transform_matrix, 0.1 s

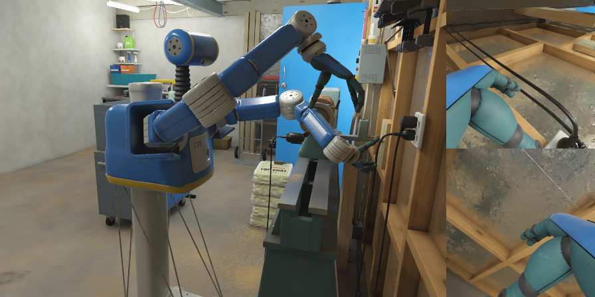R 594 -146 1284, 0 0 -100, 100 0 0, 96, tips 15 -12 123, 21 106 124, 4 106 125. L 729 235 1081, 69 66 28, 2 -40 92, 96, tips 15 12 123, 21 -106 124, 4 -106 125. Base. Camera 647 -1057 1373, -37 90 -24, 93 38 1
right matrix: 0.000 1.000 -0.002 0.594 1.000 0.000 -0.001 -0.146 -0.001 -0.002 -1.000 1.284; gripper: 0.096; thumb: 0.015 -0.012 0.123; index: 0.021 0.106 0.124; middle: 0.004 0.106 0.125
left matrix: -0.719 0.019 0.695 0.729 0.631 -0.400 0.664 0.235 0.290 0.916 0.276 1.081; gripper: 0.096; thumb: 0.015 0.012 0.123; index: 0.021 -0.106 0.124; middle: 0.004 -0.106 0.125
base: 0.000 0.000 0.000

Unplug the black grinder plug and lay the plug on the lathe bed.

right matrix: 0.000 1.000 -0.002 0.594 1.000 0.000 -0.001 -0.146 -0.001 -0.002 -1.000 1.285
left matrix: -0.630 0.036 0.776 0.744 0.607 -0.601 0.520 0.215 0.485 0.798 0.357 1.094
